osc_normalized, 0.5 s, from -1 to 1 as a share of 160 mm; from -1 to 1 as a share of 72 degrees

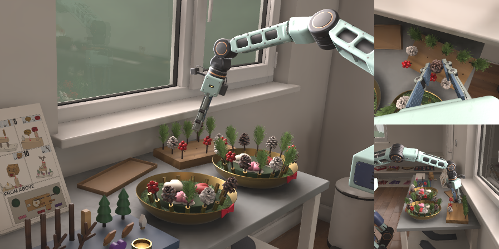R 749 -56 125, 23 15 -96, 51 -86 -1, 35. Base. Camera -306 1209 596, 63 -72 -28, -74 -67 6

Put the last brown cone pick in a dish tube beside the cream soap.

[-0.312, 0.565, 0.221, 0.054, 0.062, 0.048, 0.56, 0.000, 0.000, 0.000]
